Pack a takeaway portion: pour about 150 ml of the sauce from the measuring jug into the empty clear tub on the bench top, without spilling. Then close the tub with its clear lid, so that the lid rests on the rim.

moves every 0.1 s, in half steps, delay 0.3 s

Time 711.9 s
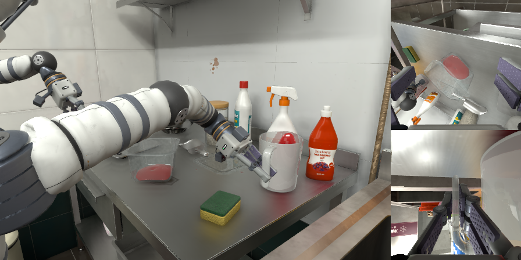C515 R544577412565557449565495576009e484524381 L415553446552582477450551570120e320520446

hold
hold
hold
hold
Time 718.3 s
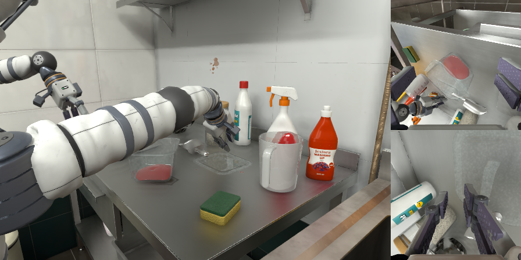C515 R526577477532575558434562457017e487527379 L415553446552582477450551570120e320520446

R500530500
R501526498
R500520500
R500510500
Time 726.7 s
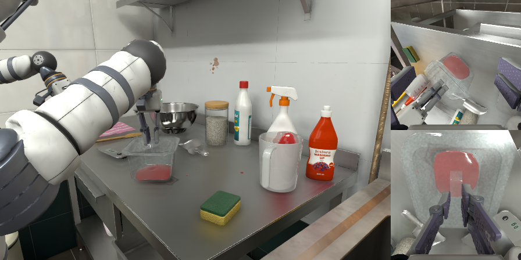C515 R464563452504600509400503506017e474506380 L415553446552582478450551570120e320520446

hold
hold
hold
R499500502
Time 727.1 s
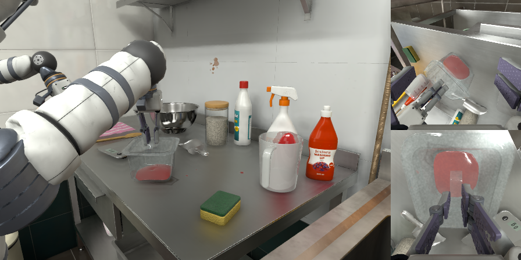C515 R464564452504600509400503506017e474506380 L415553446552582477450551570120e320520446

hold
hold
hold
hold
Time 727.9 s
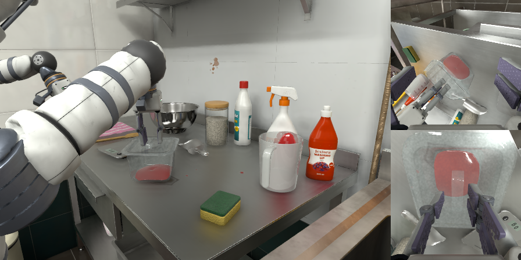C515 R464564452504599509400504506038e474506381 L415553446552582478450551570120e320520446

R498428483
R496430475e504472478
R496436472e506474479
R496448472e507476478
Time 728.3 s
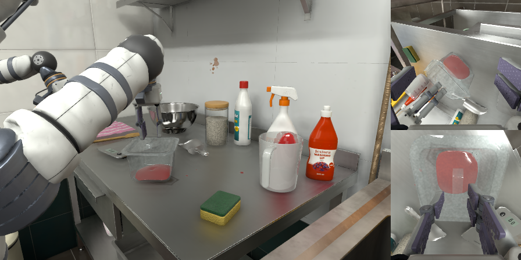C515 R464557451504599509400504506038e473503380 L415553446552582477450551570120e320520446

R497460478e502478481
R498478486
hold
R500500500
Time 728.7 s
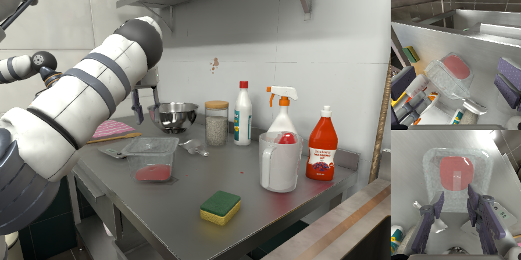C515 R463544446504599510400504506038e473497375 L415553446552582477450551570120e320520446

hold
hold
hold
hold
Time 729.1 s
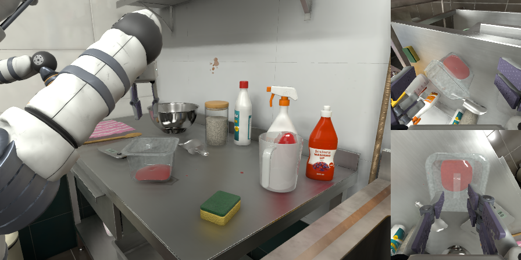C515 R463541445504599509400504506038e474495374 L415553446552582477450551570120e320520446

hold
hold
hold
hold
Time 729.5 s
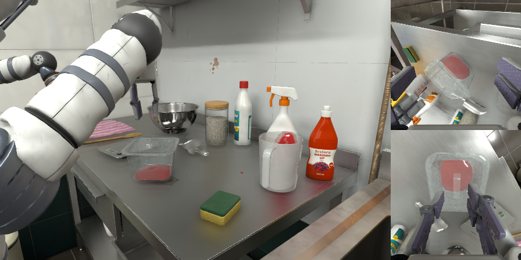C515 R463541445504599509400504506038e473495374 L415553446552582478450551570120e320520446

hold
hold
hold
hold
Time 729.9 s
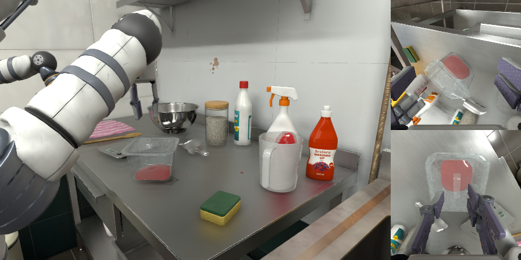C515 R463541445504599509400504506038e473495374 L415553446552582478450551570120e320520446

hold
hold
hold
hold
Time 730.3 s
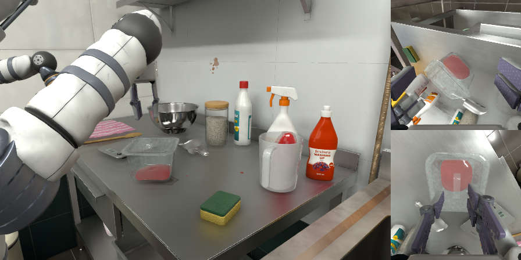C515 R463541445504599509400504506038e473495374 L415553446552582477450551570120e320520446

done
